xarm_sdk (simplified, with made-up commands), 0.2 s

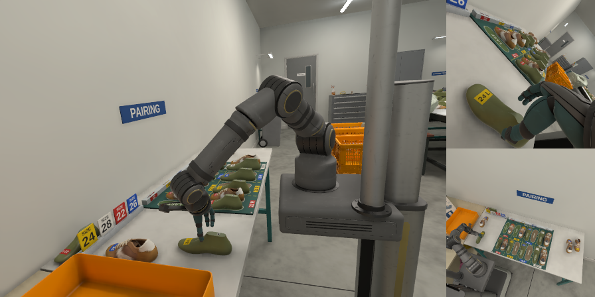R 389 220 67, 0 -1 -100, 0 -100 1, 58, tips 12 3 104, 17 74 105, 3 75 105. Base. Camera 150 776 464, 27 -93 -24, -96 -25 -9
arm.set_servo_cartesian([388.7, 220.5, 67.5, 179.7, -0.2, 0.3])
arm.set_gripper_position(614)
arm.move_thumb(12.4, 3.5, 104.5)
arm.move_index(17.5, 74.0, 105.4)
arm.move_middle(3.0, 74.7, 105.3)
base.move(0.0, 0.0, 0.0)

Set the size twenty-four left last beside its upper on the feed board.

arm.set_servo_cartesian([389.8, 220.5, 38.7, 180.1, 0.3, 0.3])
arm.set_gripper_position(615)
arm.move_thumb(12.4, 3.4, 104.5)
arm.move_index(17.4, 74.2, 105.4)
arm.move_middle(3.0, 74.9, 105.3)
base.move(0.0, 0.1, 0.0)
